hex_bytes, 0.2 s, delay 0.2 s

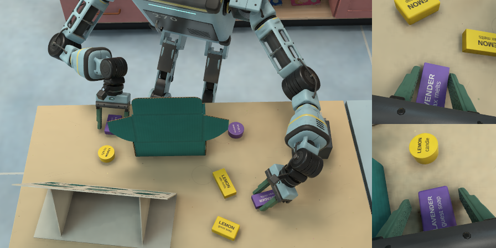R -275 1407 985, -7 79 -60, -99 0 12, 82. L 217 1411 701, -58 80 -17, -28 0 96, 48. Base. Camera 1427, -1 82 58, 100 1 0

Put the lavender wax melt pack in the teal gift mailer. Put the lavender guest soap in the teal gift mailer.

804800802800800800A1D7FC7FF803800800800B5C800800800
